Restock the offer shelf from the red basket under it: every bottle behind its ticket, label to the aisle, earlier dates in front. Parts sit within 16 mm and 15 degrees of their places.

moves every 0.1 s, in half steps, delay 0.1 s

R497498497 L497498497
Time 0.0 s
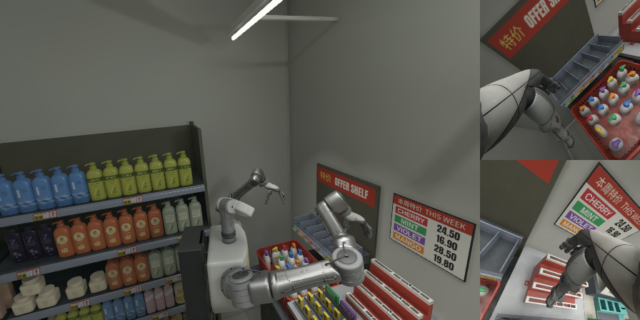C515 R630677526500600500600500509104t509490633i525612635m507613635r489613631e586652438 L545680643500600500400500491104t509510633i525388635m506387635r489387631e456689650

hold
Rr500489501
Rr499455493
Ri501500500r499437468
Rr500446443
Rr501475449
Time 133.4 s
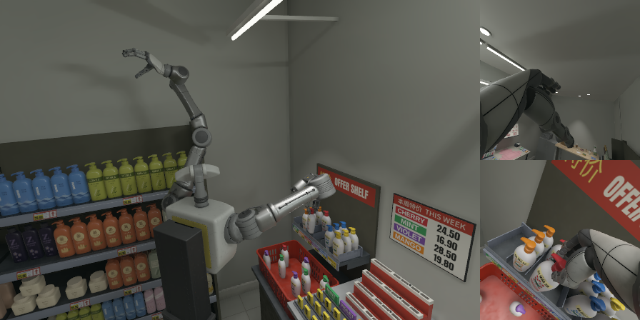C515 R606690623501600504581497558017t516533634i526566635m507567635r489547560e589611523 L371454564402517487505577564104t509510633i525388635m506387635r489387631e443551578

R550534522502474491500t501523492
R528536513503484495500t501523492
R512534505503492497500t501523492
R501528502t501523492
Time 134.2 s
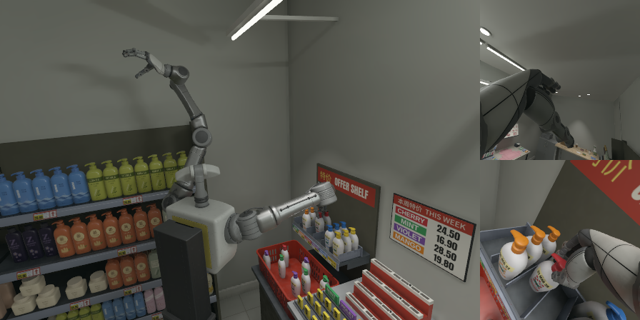C515 R617701627506600506569492572017t516533634i526566635m507567635r489547560e590619525 L371454564402517487505577564104t509510633i525388635m506387635r489387631e443551577

Rt501523492
Rt501523492
R498498499t500512497i499494499m500494498
Rt500501500i500500501m500499500
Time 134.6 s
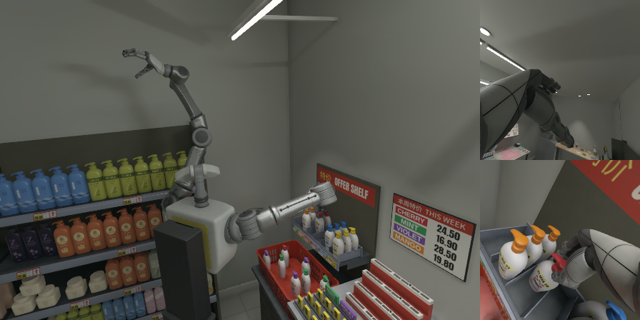C515 R617701627506600506569492572018t516533634i526566635m507567635r489547560e590619525 L371454564402517487505577564104t509510633i525388635m506387635r489387631e443551577

R496496499t500499500i500501500m500501500
hold
Rt500500499i500501499m500501499
Rt500499500
R498496499t499496500i500504500m500504500
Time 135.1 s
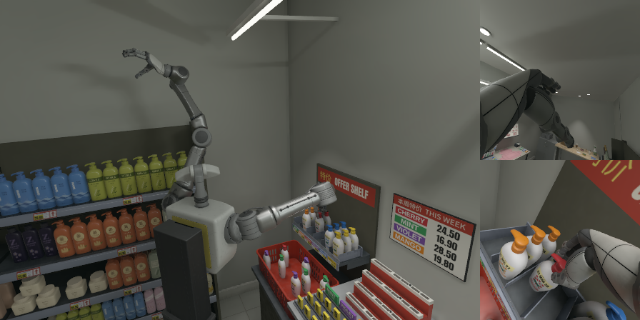C515 R617701627506600506569492572022t515530634i526568635m507569635r489547560e590619525 L371454564402517487505577564104t509510633i525388635m506387635r489387631e443551577

R498494499i500504500m500504500
R497482503t500498500i499504500m500504500
R496464509
R493450512t500501500
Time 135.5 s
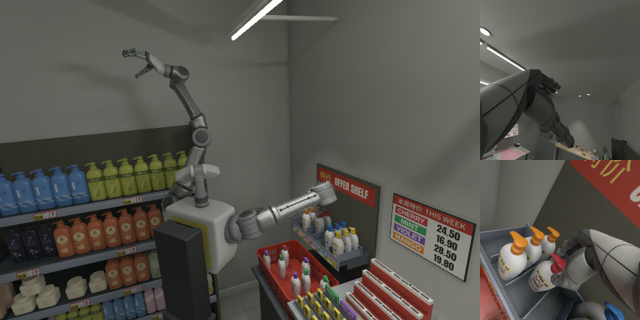C515 R617697628506600506569492572030t515527634i526573635m507573635r489547560e589618525 L371454564402517487505577564104t509510633i525388635m506387635r489387631e443551577

R489442513500502500500i500499500m500499500
R475450509502508499500t500498500i500503500m500502500r500498505
R452474501502514501500r500497507
R427508491505522503500r500497507
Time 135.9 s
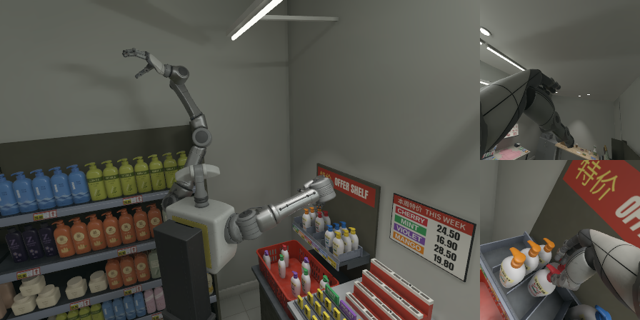C515 R612689630506600507573491568032t515526634i526575635m507575635r489545564e588613526 L371454564402517487505577564104t509510633i525388635m506387635r489387631e443551577

R402540484507532502500r500499506
R390564485507540502500
R390582493507542504500r500500503
R401598502507542504500
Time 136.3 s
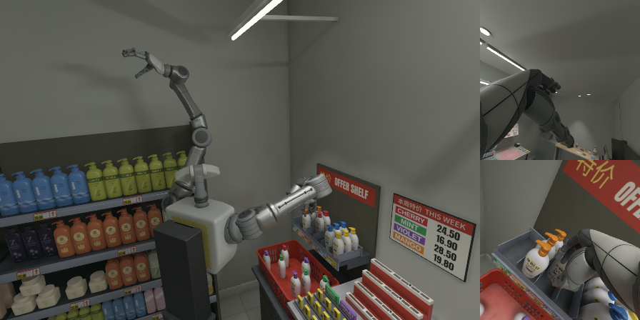C515 R592700628506599512588490546034t514526634i525576635m507576635r489544570e584613534 L371454564402517487505577564104t509510633i525388635m506387635r489387631e443551577

R410610512505542503500
R420614520505540503500
R428618526507540502500
R434620531509538502500
